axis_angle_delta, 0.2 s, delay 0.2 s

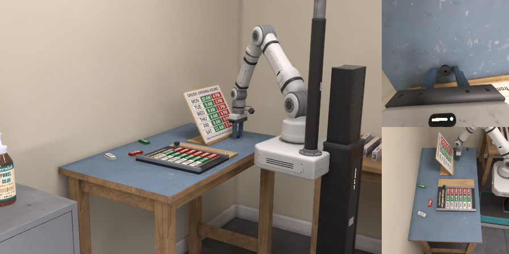R 521 -197 20, 1 0 -100, -3 100 0, 44. Base. Camera -915 1859 669, 63 -74 -24, -76 -65 0

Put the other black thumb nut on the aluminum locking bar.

position: 0.0 0.0 -0.4; rotation: -0.33 -0.94 0.12 0.1
base: 0.0 0.0 0.0
